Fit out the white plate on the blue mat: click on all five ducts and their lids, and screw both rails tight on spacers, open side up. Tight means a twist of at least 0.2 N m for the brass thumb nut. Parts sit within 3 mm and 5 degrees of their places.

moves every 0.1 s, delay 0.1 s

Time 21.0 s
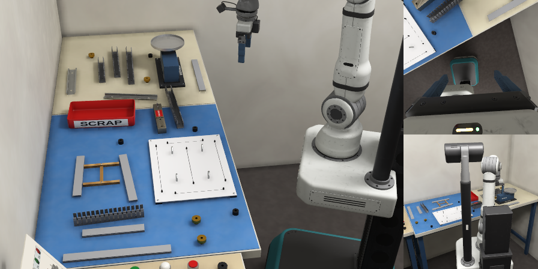C535 R537719687499600500524500597110e612638636

hold
R491502499500503500500
R476504497500508500500
R459510495500515500500
R448516493500521500500
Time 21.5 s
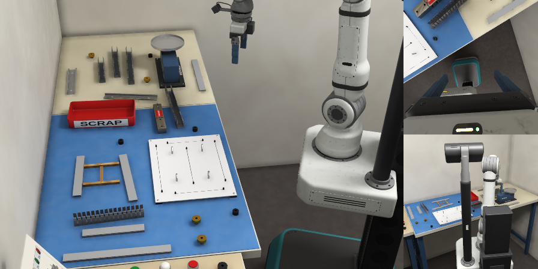C535 R530720686499600500532500595110e609638638

R444522493500526500500
R444526493500530500500
R445529493500532500500
R446530493500532501460
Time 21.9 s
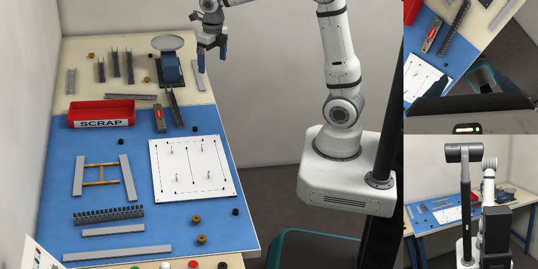C535 R507730683500600500566500575110e590641646

R447533493501532501460
R449536493501530501460
R456537494500526501460
R464536496500521501460
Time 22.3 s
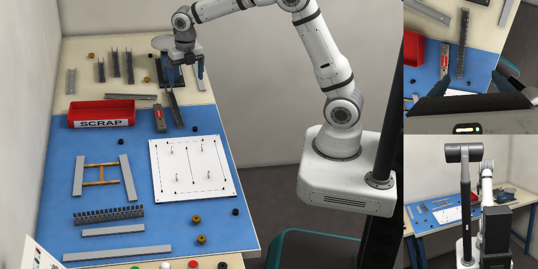C535 R485744679501600500592499538094e569650651

R477530497500515501460
R488521499500509501461
R496511500500504501500
hold
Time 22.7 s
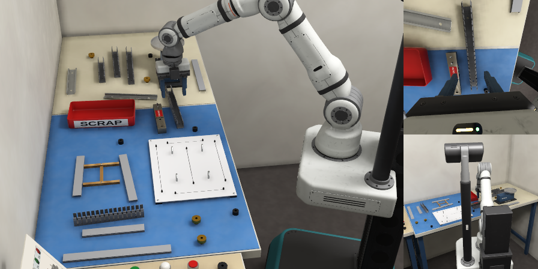C535 R476756678500600500598500520058e557658653

R500501500500500500500
hold
hold
R501508503
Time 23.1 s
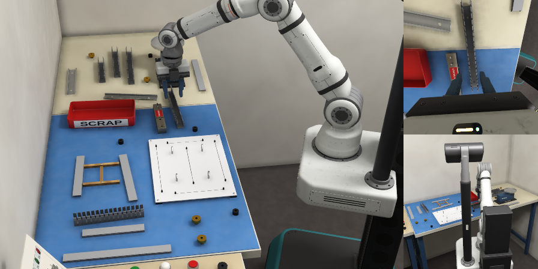C535 R476756678500600500598500519042e556658654

R501516506500499500500
R501523508
R501526508500499500500
R502525506
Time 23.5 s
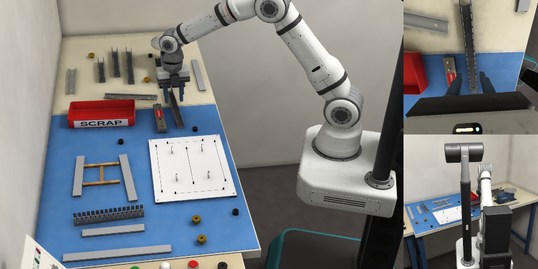C535 R476764681500600500598500520042e554660655

R501521503500499500489
R500515501
R500509500
R500504500
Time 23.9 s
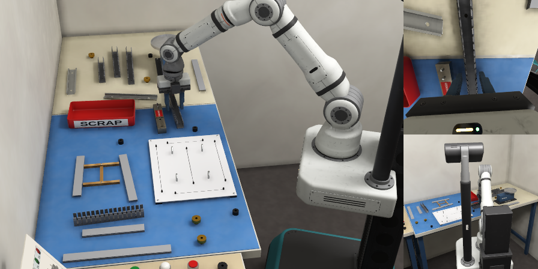C535 R476772682500600500598500521036e551664657

hold
hold
R501500500500500500470
hold
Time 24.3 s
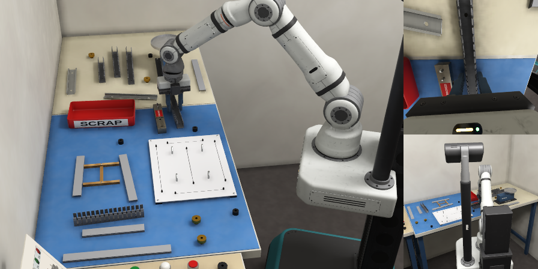C535 R476773682500600500598500521025e550664657

hold
hold
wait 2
R500483500
R500465499
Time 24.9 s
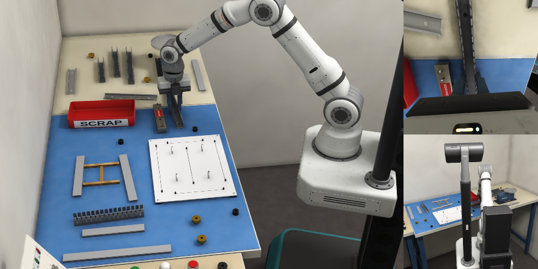C535 R477772682500600500598500521024e550664657

R504456492
R508459483500501500500
R516466466
R523473452500501500500
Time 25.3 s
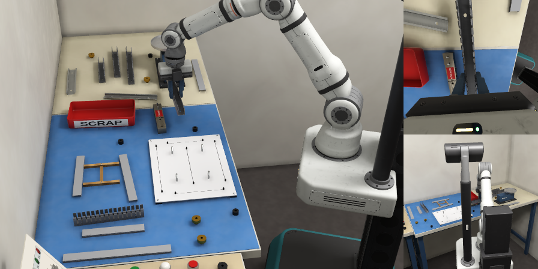C535 R479755677500600500598500520024e558657653

R527480443500501500500
R528486441500501500500
R529491440
R529494439500501499500
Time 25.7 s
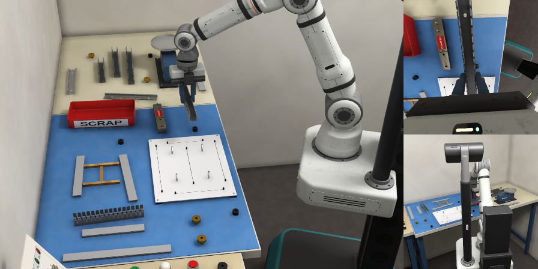C535 R491747653499600501598500519024e571648642

R529497439499502499500
R529501439499502500500
R529504440
R529508440500501500500
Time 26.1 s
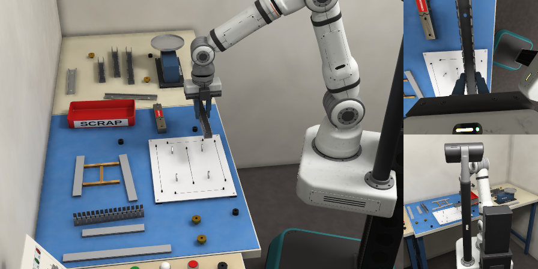C535 R503747627500600500599500517024e583643634

R527515442
R525521447499501500500
R518529462499501500500
R510534479
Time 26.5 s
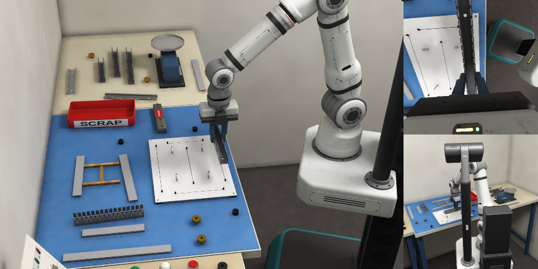C535 R515754604500600501599500516024e588642627

R503529492
R501518497
R501509500
R500504500
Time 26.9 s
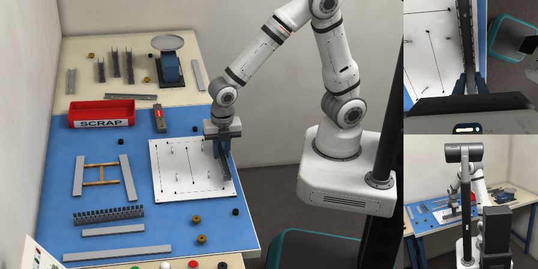C535 R516764601500600500599500515024e582644624

R500502500
R500501500
hold
hold
R500500500
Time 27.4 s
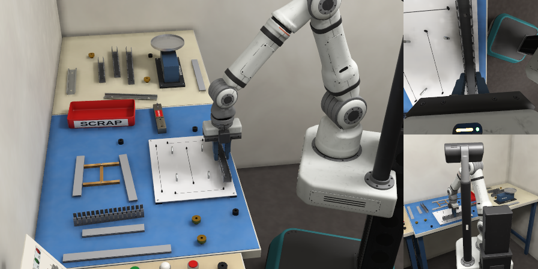C535 R516765601500600500599500515024e581644623

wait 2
R500504504500501500500
R500508508
R500508507500501500500
R501505502
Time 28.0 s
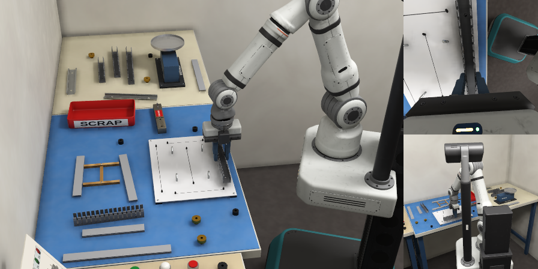C535 R516767603500600500599500514024e580644624

R501504500
R500504500
R500504500
R500505500
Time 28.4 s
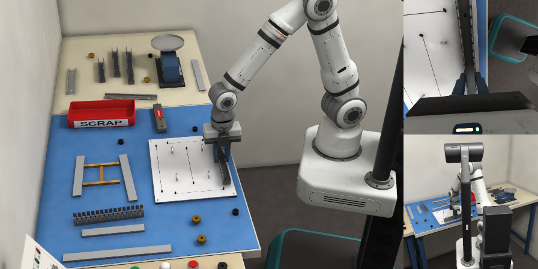C535 R516769603500600500599500514024e579645623

R500508500
R500510500
R500514500
R500516500
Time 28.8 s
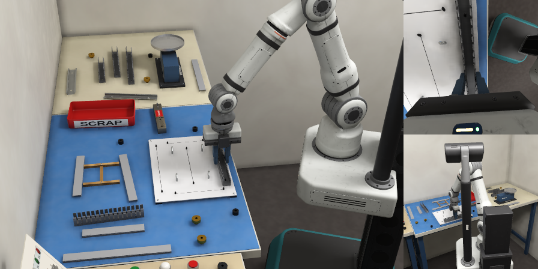C535 R516771603500600500599500514024e577645623

R500517500
R500517500500500500500
hold
hold
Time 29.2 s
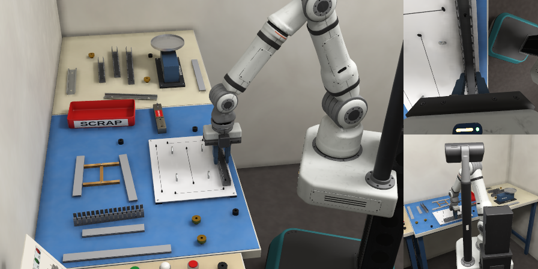C535 R516771603499600500599501514024e577645623

R500508500
R500500500
R500499500
R500499500500500499510
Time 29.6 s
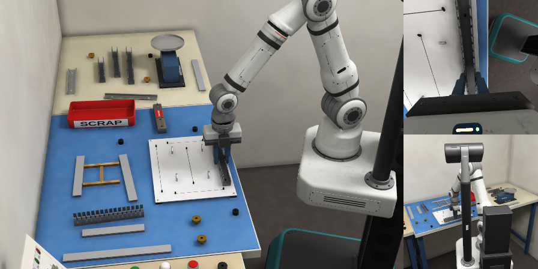C535 R516771603499600500599501514024e578645623

hold
hold
hold
hold
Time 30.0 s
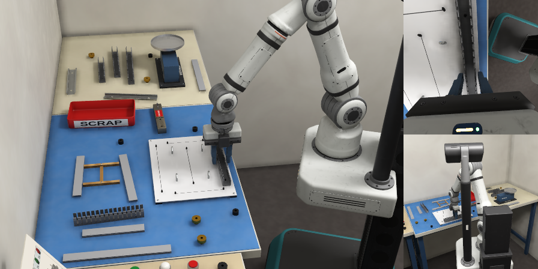C535 R516770603499600500599501514034e578645623

hold
R500486500
R500473500
R501467500
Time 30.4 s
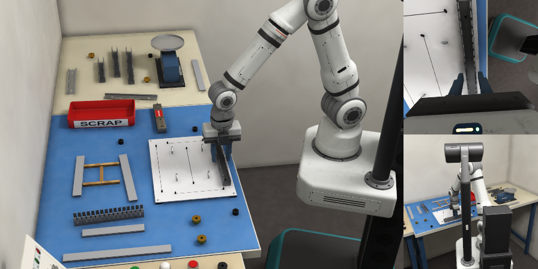C535 R516765603500600500599500514034e582644624

R500471500
R500482500
hold
hold
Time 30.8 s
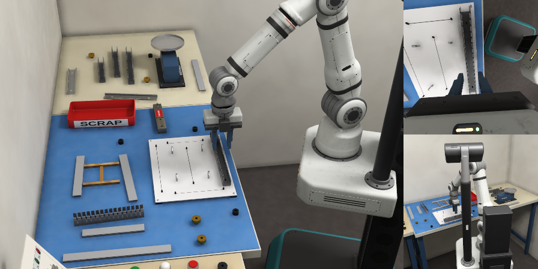C535 R517756603500600500599500514034e587642626

hold
B500500497
B498500486
B496500470
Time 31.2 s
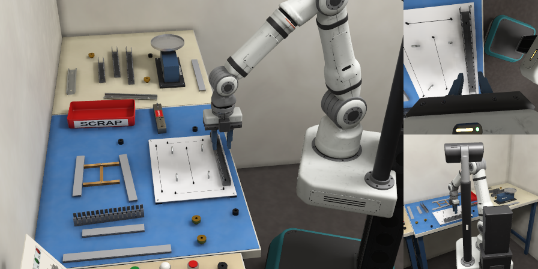C535 R516757603500600500599500513034e587642626

R500500501 B494500452
B493500435
R499500501 B491500419
R500500501 B490500408
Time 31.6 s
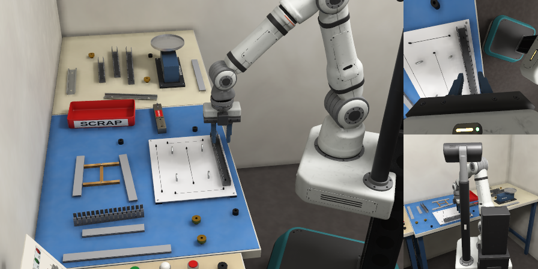C535 R516757614500600500600500504034e588642629

B490499400
B490499394
R500500501 B490499393
B490498399
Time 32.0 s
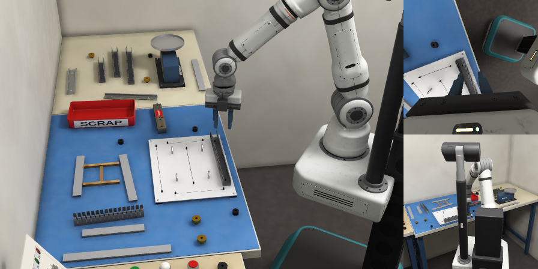C535 R519757637500600500598500481034e593642636

B493496412
B495496423
R499500499 B496496438
B499496459
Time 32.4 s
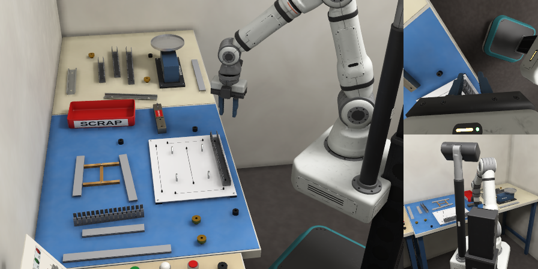C535 R523757651500600500595500468034e596642640

R500500499 B505495470
R500500499 B515495472
B526495472
B535496473
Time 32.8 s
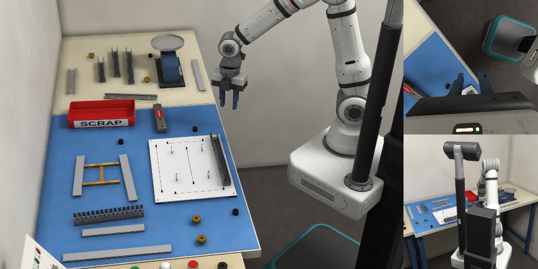C535 R523756667500600500591500458034e594642649

B541497473
B542497472
B538498471
B531497475
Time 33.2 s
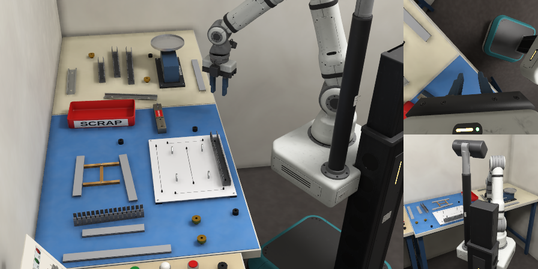C535 R514757691500600500587500450034e584642666

B522496484
R500500499 B510496497
B502495507
B502495515
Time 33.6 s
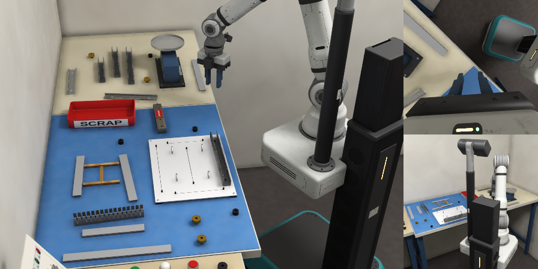C535 R512757699500600500585500447034e581642672

B505495527
R498501501 B508495541
B511496556
B513497571
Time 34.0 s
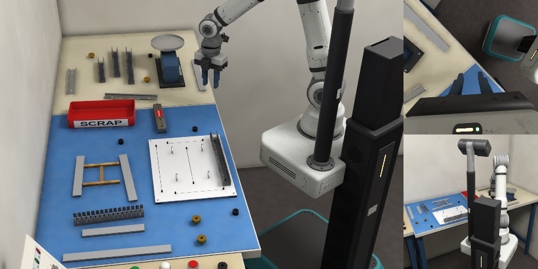C535 R507756697500600500587500451034e577642673

R499501500 B516497586
R500500499500499500500 B518498597
R500500499 B521500609
B524502619
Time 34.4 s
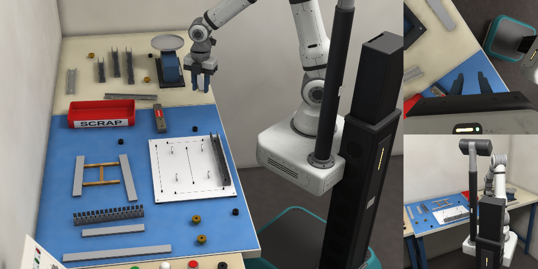C535 R498757687500600500593500463034e572642673

R500500499 B526503626
B527505629
B527506630
B529509626
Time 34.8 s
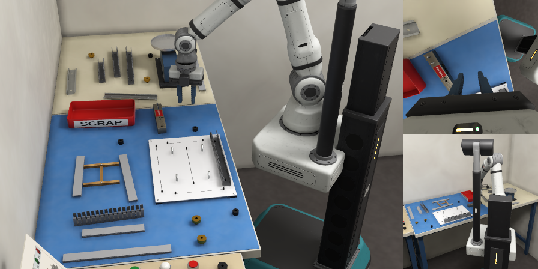C535 R487757666500600500599500487034e562642670

B529511619
B526509612
B526513603
B527517580
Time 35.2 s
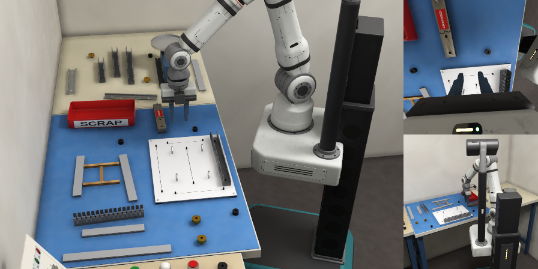C535 R483756637499600499598501517034e553642664

B520511560
R504496506 B517512549
B514515537
R497503498500501500500 B510514533
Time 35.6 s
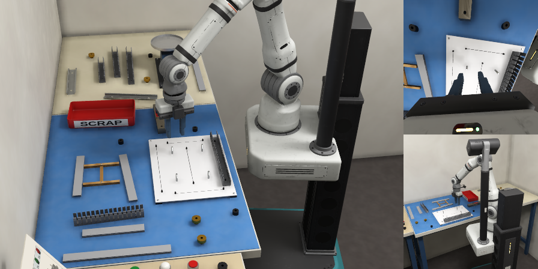C535 R479757614500600500593500538034e542642655

B507515528
B504517518
B500516511
R501498502
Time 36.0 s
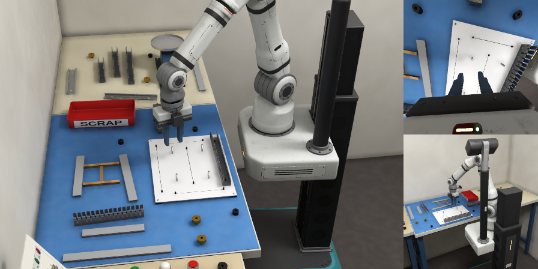C535 R479757610500600500591500542034e540642653

hold
hold
hold
R500500500
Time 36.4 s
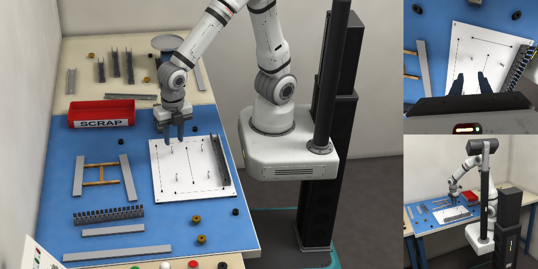C535 R480757610499600499591501542034e540642653

hold
hold
hold
R494488490500494500500 B500500500
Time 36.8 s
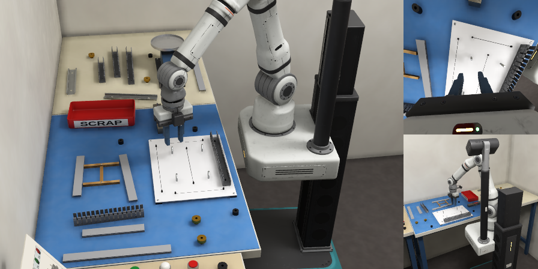C535 R480757610499600499591501542034e540642653

R486478478500488500507
R476479461500480500500
R469486448500473500500
R464494441500468500500
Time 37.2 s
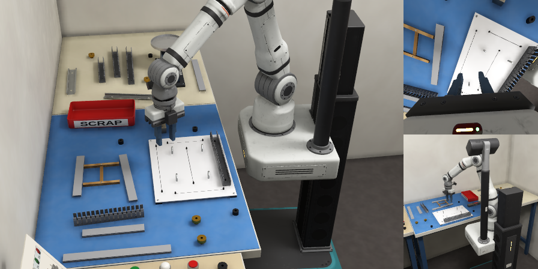C535 R472749598499600499579501562041e537643650

R463501441500465500500
R464505441500463500500
R464508441500463500500
R464513441500464500500
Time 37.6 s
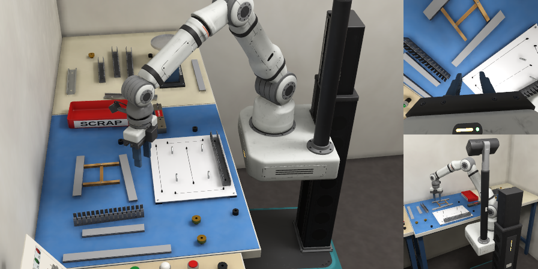C535 R457749572500600500537500593041e523654633

R465518444499467500500
R469524449499471500500
R474527458499477500500
R484524474499485501500
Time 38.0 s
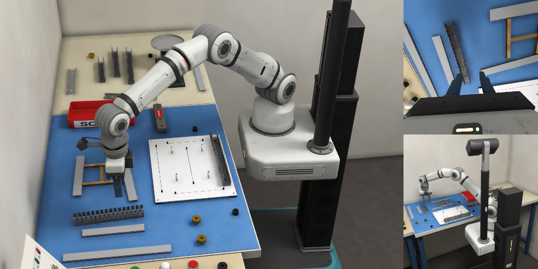C535 R442759547501600500488500599041e506680612

R492519488499492501500
R498509497
R499504499
R500501500500500500500
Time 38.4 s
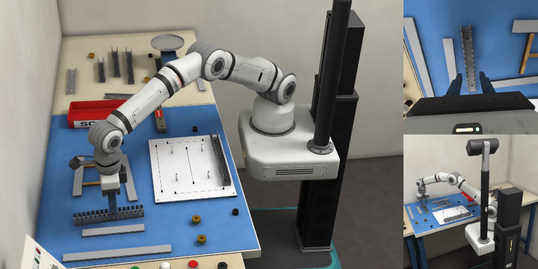C535 R440764544500600499481501598041e504685609

hold
hold
R496504499
R493509498
R492514498
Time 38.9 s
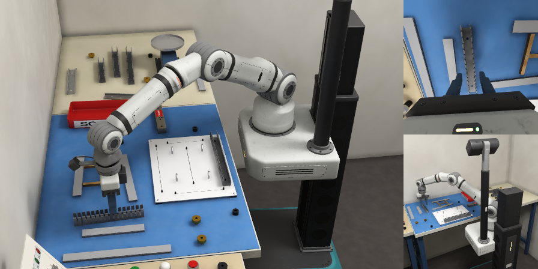C535 R440765544500600499481501598041e503686609

R494514498500500500489
R497513499
R498510500
R500505500
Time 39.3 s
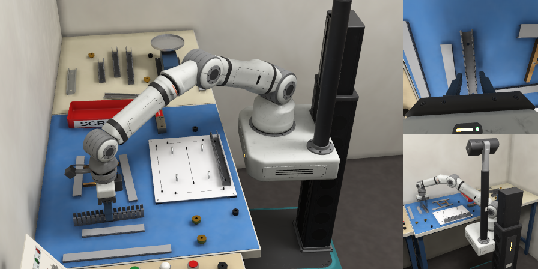C535 R437771543500600499481501598035e501691607

hold
R500500500
R500500500500500500470
hold
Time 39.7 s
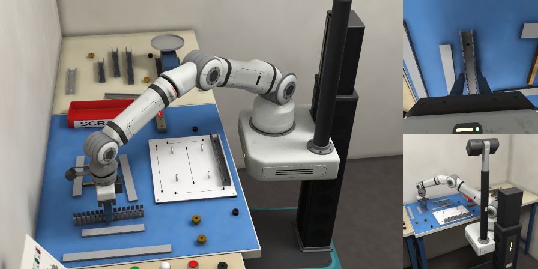C535 R437772543500600499481501598030e501691607

hold
hold
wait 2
R500484500
R501468501
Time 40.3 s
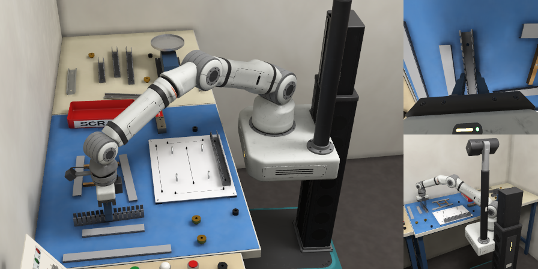C535 R437772543500600499481501598024e501691607

R505460503
R513463505
R529470511
R546475519500501500500
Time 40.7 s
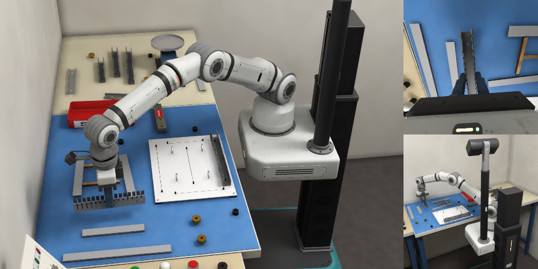C535 R441756545500600499481501598024e507679612

R556481523500502500500
R558487524
R558494524501502499500
R559497525
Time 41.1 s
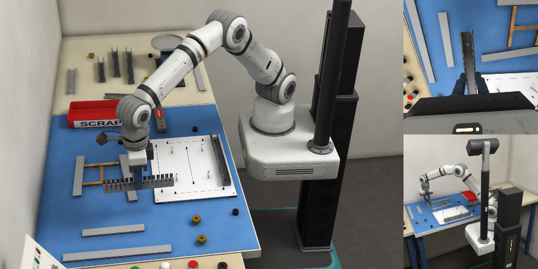C535 R461750553499600499483501598024e520663620

R560501525500502500500
R558505524
R553511522500501499500
R545518518501501499500
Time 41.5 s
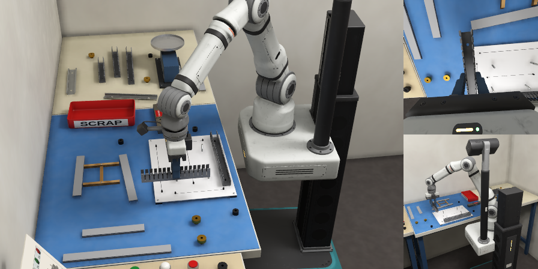C535 R489751565499600499486501599024e538648633

R529527512
R514531505
R503525501
R500515500
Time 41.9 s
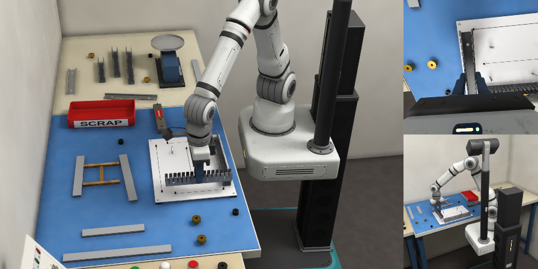C535 R500761569500600500486500599024e540648633

R500508501
R500504500
R500502499
R500501500
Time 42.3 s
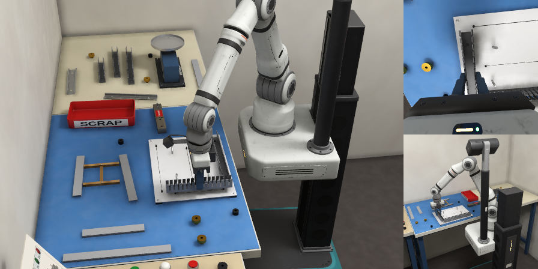C535 R500766569500600500486500599024e539649631

hold
R500500500
hold
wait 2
R500501502
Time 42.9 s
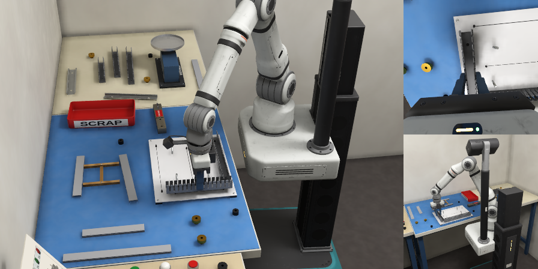C535 R500766569500600500486500599024e539649631

R501503504499501500500
R501504503
R501504501500500500500
R500504500
